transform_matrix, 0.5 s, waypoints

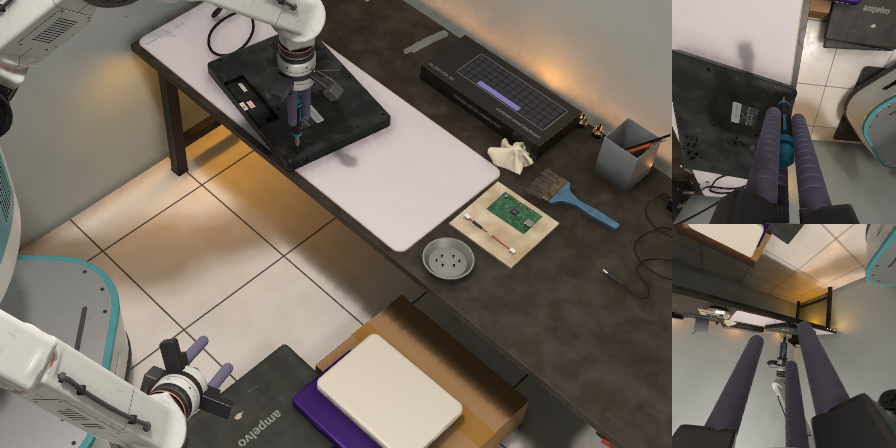R 472 -185 160, 22 79 -57, -70 -28 -66, 48. L 589 370 141, 0 0 -100, -43 -90 0, 17. Camera 648 -1043 1582, 1 62 -78, 100 2 3
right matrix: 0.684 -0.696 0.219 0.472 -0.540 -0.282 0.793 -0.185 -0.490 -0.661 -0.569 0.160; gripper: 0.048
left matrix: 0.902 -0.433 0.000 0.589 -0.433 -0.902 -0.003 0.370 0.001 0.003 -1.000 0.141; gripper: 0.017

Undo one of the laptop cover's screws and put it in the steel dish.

right matrix: 0.684 -0.696 0.219 0.473 -0.540 -0.282 0.793 -0.185 -0.490 -0.661 -0.569 0.160
left matrix: 0.403 -0.915 -0.002 0.589 -0.915 -0.403 -0.006 0.370 0.005 0.004 -1.000 0.139; gripper: 0.000
